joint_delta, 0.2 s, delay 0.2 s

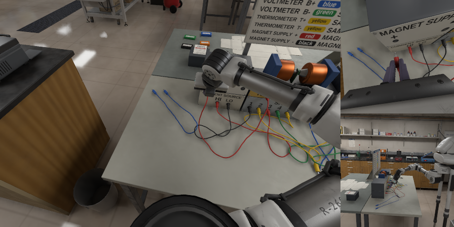R joints 64 101 -88 119 75 -70 60, 773 -27 149, 50 0 -86, 0 -100 1, 11. Torso joints 605. Base. Head 12 49. Camera 246 16 594, 65 14 -75, 21 -98 0

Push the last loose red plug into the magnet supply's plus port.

R490502488477502509491489 B500500500 E501499
